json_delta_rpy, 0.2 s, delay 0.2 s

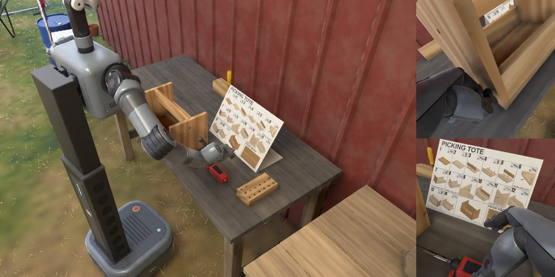R 377 -406 920, 10 44 -89, 98 -18 2, 96, tips 17 -12 122, 29 104 124, 6 107 125, -18 105 121. L 383 251 827, -14 -20 -97, -82 57 1, 0, tips 37 -63 103, 25 -43 64, 6 -41 65, -13 -38 59. Base. Camera -481 -1200 2048, 53 54 -66, 70 -71 -1

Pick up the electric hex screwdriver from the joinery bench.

{"right": {"position": {"x": -0.2, "y": -0.3, "z": -15.9}, "grip": 0.72, "thumb": {"thumb_x": 0.1, "thumb_y": 0.7, "thumb_z": 0.1}, "index": {"index_x": -0.3, "index_y": -1.2, "index_z": 0.0}, "middle": {"middle_x": 0.0, "middle_y": -4.9, "middle_z": 0.0}, "ring": {"ring_x": 0.7, "ring_y": -5.2, "ring_z": 0.3}}, "left": {"grip": 0.01}}
